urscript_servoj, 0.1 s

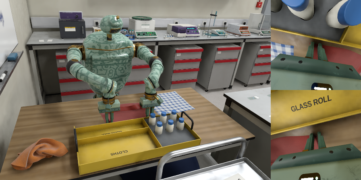R joints 109 11 -100 48 -114 96 9, 701 -123 814, 8 0 -100, -1 -100 0, 14. L joints 107 6 -95 41 -120 99 5, 712 109 814, 9 -1 -100, 1 -100 1, 14. Torso joints 167. Base. Camera 1590 -311 1462, -84 31 -44, 32 94 5
servoj([1.9052, 0.1899, -1.7458, 0.8430, -1.9880, 1.6802, 0.1501]) # right
rq_move(223) # right
servoj([1.8631, 0.1126, -1.6509, 0.7101, -2.0876, 1.7248, 0.0796]) # left
rq_move(223) # left
set_torso([0.167])
set_base([0.000, 0.000, 0.0000])

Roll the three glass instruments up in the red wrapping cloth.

servoj([1.8980, 0.1876, -1.7407, 0.8472, -1.9902, 1.6649, 0.1656]) # right
rq_move(233) # right
servoj([1.8560, 0.1040, -1.6514, 0.7044, -2.0906, 1.7173, 0.0892]) # left
rq_move(233) # left
set_base([0.000, 0.000, 0.0002])
